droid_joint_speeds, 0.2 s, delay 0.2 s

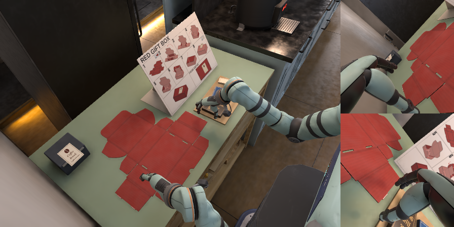R joints 29 13 -4 109 46 -109 42, 529 -194 51, -1 0 -100, 99 15 -1, 63, tips 13 4 105, 18 78 106, 3 81 105. L joints 17 -3 1 133 27 -104 33, 480 199 124, 31 0 -95, -95 0 -31, 81, tips 13 10 103, 18 -89 104, 3 -90 105. Torso joints 220. Base. Camera 229 370 853, 42 -46 -78, -80 -60 -7

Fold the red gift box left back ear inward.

[-0.05, 0.03, -0.05, -0.05, -0.07, 0.19, -0.08, 0.13, 0.000, 0.000, 0.000, 0.000, 0.000, 0.000, 0.000, 0.000, 0.000, 0.00, 0.00, 0.00, 0.00, 0.00, 0.00, 0.00, 0.00, 0.000, 0.000, 0.000, 0.000, 0.000, 0.000, 0.000, 0.000, 0.000, 0.000, 0.000, 0.000, 0.00]
